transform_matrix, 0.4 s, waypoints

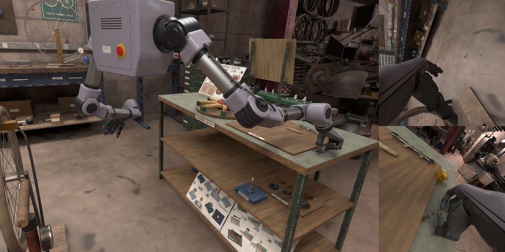R 501 -658 801, 1 0 -100, 88 -48 1, 10, tips 15 29 108, 22 64 110, 5 43 74, -11 40 66, -27 38 59. L 188 445 667, -52 1 -85, -22 -97 12, 96, tips 15 12 123, 26 -105 124, 5 -106 125, -16 -106 122, -40 -102 103. Base. Camera -614 -776 1232, 74 58 -33, 63 -78 4
right matrix: 0.482 0.876 0.013 0.501 0.876 -0.482 -0.004 -0.658 0.003 0.013 -1.000 0.801; gripper: 0.010; thumb: 0.015 0.029 0.108; index: 0.022 0.064 0.110; middle: 0.005 0.043 0.074; ring: -0.011 0.040 0.066; little: -0.027 0.038 0.059
left matrix: 0.823 -0.220 -0.524 0.188 -0.252 -0.968 0.011 0.445 -0.510 0.123 -0.852 0.667; gripper: 0.096; thumb: 0.015 0.012 0.123; index: 0.026 -0.105 0.124; middle: 0.005 -0.106 0.125; ring: -0.016 -0.106 0.122; little: -0.040 -0.102 0.103
base: 0.000 0.000 0.000

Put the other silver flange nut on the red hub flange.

right matrix: 0.482 0.876 0.013 0.501 0.876 -0.482 -0.006 -0.658 0.001 0.015 -1.000 0.797; gripper: 0.007; thumb: 0.016 0.032 0.108; index: 0.022 0.060 0.109; little: -0.027 0.037 0.059
left matrix: 0.823 -0.220 -0.524 0.188 -0.252 -0.968 0.011 0.445 -0.510 0.124 -0.852 0.667
